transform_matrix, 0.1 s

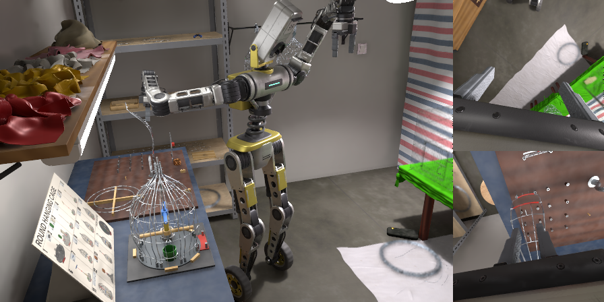R -375 -403 229, -7 -14 -99, 87 -49 1, 27. L 378 136 531, 0 0 -100, 0 100 0, 110. Base. Camera 1285 -1311 791, -70 60 -38, 67 74 -6
right matrix: 0.485 0.871 -0.073 -0.375 0.860 -0.491 -0.139 -0.403 -0.157 0.005 -0.988 0.229; gripper: 0.027
left matrix: -1.000 0.000 0.000 0.378 0.000 1.000 0.000 0.136 0.000 0.000 -1.000 0.531; gripper: 0.110
base: 0.000 0.000 0.000

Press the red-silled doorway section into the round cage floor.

right matrix: 0.485 0.871 -0.073 -0.376 0.860 -0.491 -0.138 -0.407 -0.156 0.004 -0.988 0.204
